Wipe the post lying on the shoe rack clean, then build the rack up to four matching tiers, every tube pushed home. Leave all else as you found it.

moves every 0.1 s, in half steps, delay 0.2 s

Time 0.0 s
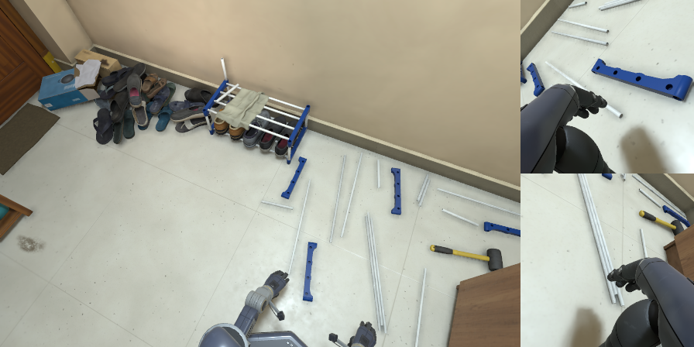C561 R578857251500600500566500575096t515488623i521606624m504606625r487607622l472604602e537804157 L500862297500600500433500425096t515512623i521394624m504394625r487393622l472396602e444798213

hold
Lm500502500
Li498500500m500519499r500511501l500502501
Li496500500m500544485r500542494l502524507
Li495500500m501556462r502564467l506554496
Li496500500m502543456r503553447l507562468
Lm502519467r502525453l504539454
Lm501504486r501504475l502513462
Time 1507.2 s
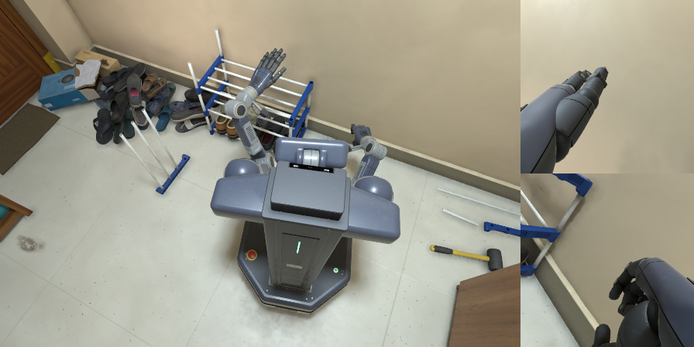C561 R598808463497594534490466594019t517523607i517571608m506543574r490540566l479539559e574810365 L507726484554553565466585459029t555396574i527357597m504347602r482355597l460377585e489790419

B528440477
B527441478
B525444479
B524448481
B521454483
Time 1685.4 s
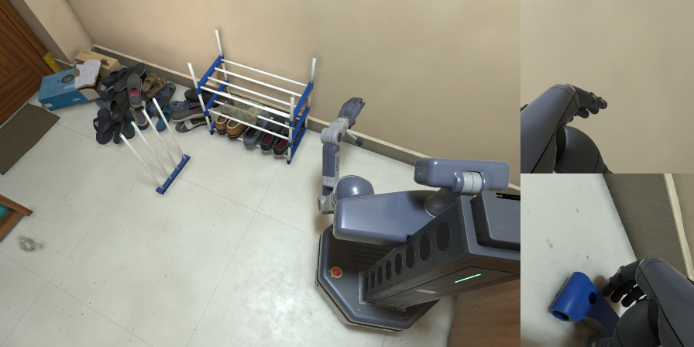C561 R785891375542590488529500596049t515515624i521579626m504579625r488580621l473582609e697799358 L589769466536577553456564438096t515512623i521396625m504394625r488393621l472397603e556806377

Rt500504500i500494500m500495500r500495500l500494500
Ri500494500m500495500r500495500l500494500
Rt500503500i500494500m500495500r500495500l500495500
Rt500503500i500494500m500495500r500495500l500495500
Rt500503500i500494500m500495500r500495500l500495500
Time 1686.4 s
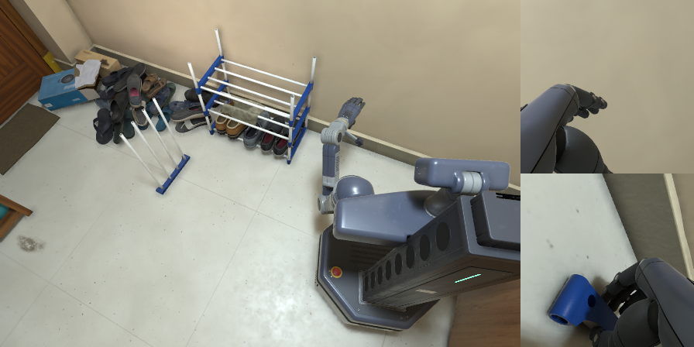C561 R785891375542590488529500596025t515524624i521564626m504564625r488565621l473565609e697799358 L589768466536577553456564438096t515512623i521396625m504394625r488393621l472397603e556806377

Rt501515496i500490498m500497498r500495500
Rt502521494i500488497m500496498
Rm500495498r500497499
Rt502520495i499488496
Rr500496498
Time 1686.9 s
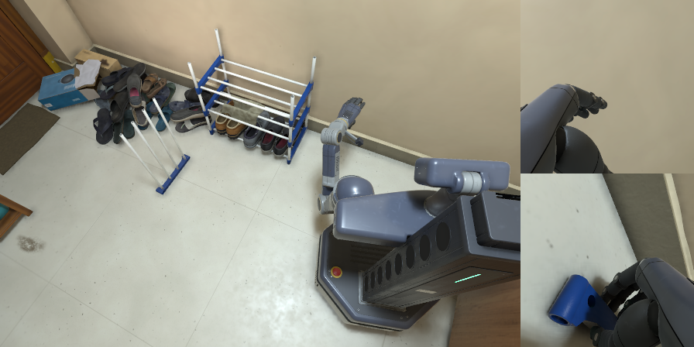C561 R785891375542590488529500596023t515525624i521562625m504563625r487559622l472559609e697799358 L589768466536577553456564438096t515512623i521396625m504394625r488393621l472397603e556806377

hold
hold
hold
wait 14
R500490500 L502506499495500496500t500489502i500506501m500506500r500507500l500505503
R500476500e486500515 L507514500488502491500t500483502i500512501m500512500r500513500l500510505
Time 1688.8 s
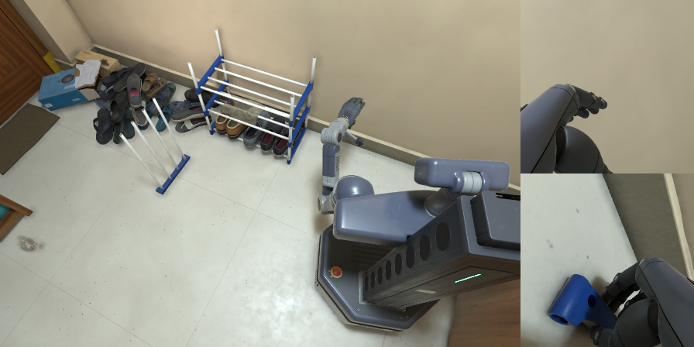C561 R785891375542590488529500596022t515526624i521562625m504563625r487559621l472559609e697799358 L589769466536577553456564438096t515512623i521396625m504394625r488393621l472397603e556806377

R500458500 L513524500480504487500m500512500r500513500l500510505
R498444501t501519494m500495498r501499500 L516530498474504482500t500489500m500512500r500513500l500511504
R486436505501496502500 L517534500470504480500t499491499i501506499m500512500r500513500l500511502
R472436509502492503500 L519536498469504479500t499490499i501509499m500512500r500512500l500507501
R451438515505486506500 L519536498470504480500t500495500i500510500m500506500r499505500l500504500
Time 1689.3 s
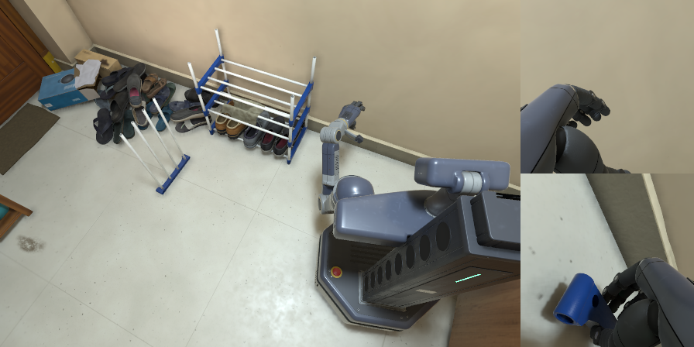C561 R784881376541590488529499596022t515526624i521562625m504563625r488556620l472559609e692800362 L593775465547580538461557428071t516494625i520408626m504409625r488410621l472410609e557806377

R433440521509478508500e443516501 L519538498470506480500t500496500i500504500m500505500r499504500l500502500
R422440526509474508500 L520538500469504479500t500501500m500501500r500502500
R416440528510474510500 L519536498469504479500t500492500i500503500m500503500
R415442530511474512500 L516534498470504480500t500499500
R416444528511472512500 L515530496468502481500t501492500i500504500m500503500
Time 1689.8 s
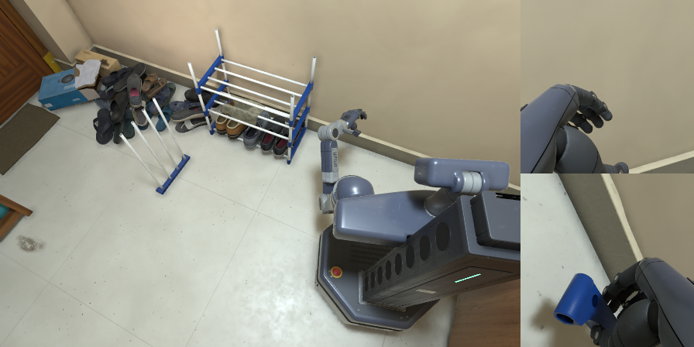C561 R767864382537593500512495599022t515526624i521562625m504563625r488556621l472559609e676805362 L599785464564576512467541415054t515487624i521417626m504419625r487420621l472417610e558806377

R416444528508472511500e462512473 L515528494467502483500t500502500i500501500m500501500
R415442530508474511500e465510471 L514528492468502484500
R415442530511474512500e470510467 L512526493470502483500
R416444528511472512500e476508465 L514526492468500481500
R416444528511472512500 L514526492467500483500t500501500
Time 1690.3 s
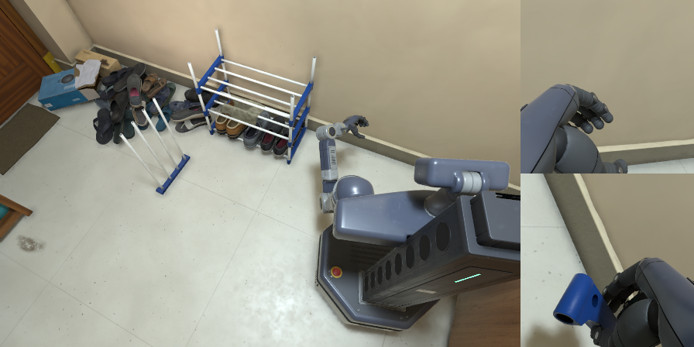C561 R744848390525595516488486598022t515526624i521562625m504563625r488556621l472559609e664809353 L604793462576564488470518406048t515484624i521421626m504421625r488420621l472418610e558806378

R415444530511472512500 L514526492467502483500
R416444531511472512500 L512526493467502483500
R417444530510472513500 L511526492468500484500
R415446530510474513500 L511524492468500484500
R413450531511474512500 L508522491468500484500
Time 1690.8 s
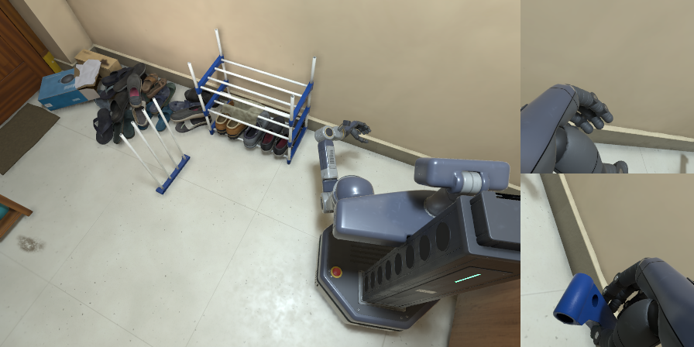C561 R720833399509595530465475590022t515526624i521562625m504563625r488556621l472559609e659811342 L608800459585543470470493405049t515485624i521421626m504421625r488420621l472418610e559806378

R411458532512470513500 L507518492466500485500
R410466533512470513500 L507520492466500485500
R407472533512470513500 L508520491466500485500
R405476534512470513500 L508520491466500485500
R405478534512470513500 L508518491466500485500
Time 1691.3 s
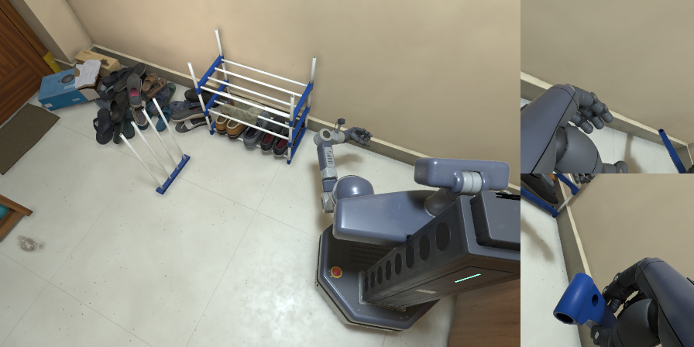C561 R695821408489592539446462575022t515526624i521562626m504563625r488556621l472559609e659812333 L611805457590519460467467411049t515485624i521421626m504421625r488420621l472418610e560806378

R405478534511470512500 L507518490466500485500
R407478536511470512500 L506520491466500485500
R405478537512470513500 L504518492466500485500
R404478535512468513500e482498536 L502518493465500487500
R404478535512468513500e474496545 L501518494466500488500
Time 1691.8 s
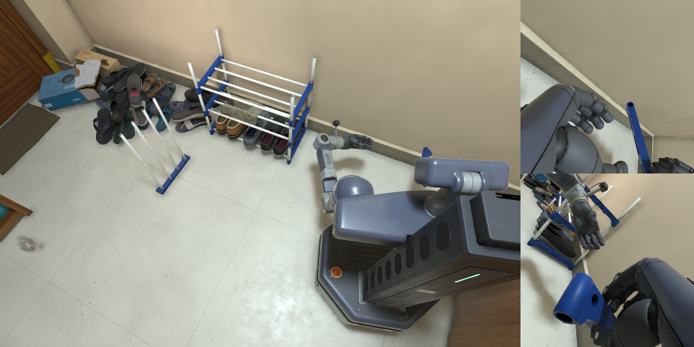C561 R667815418467585542432448552022t515526624i521562626m504563625r488556621l472559609e660812331 L613810454590492458461445426049t515485624i521421626m504421625r488420621l472418610e561806378

R405478537512470513500e471494547 L501516494468500487500
R407478536511470512500 L502516493466500485500
R411478535511472512500 L502516493465500487500
R419480532511474512500 L502516493466500488500
R437484523509480508500 L502516493466500488500
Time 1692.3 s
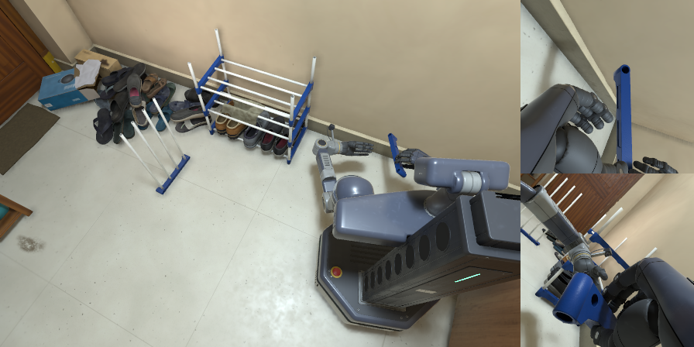C561 R640809428446575537428435525022t515526624i521562626m504563625r488556621l472559609e653810342 L613814453588467465452430447049t515485624i521421626m504421625r488420621l472418610e561806378

R459490516506488505500 L500518493466500488500
R480494507504494502500 L500518493465502487500
L498518494465502487500
L496516495466500488500
L495518494466500488500
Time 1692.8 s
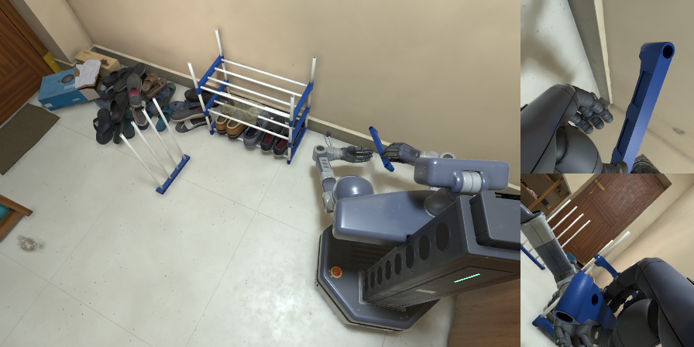C561 R627806433437570533429431512022t515526624i521563626m504563625r488556621l472559609e649808351 L613818452582447479443422473049t515485624i521421626m504421625r488420621l472418610e562806379

L497520492466500488500
L498518494466500488500
L498518494466500488500
Rt501519495m501494497 L496516495468500487500
L496512495476500491500
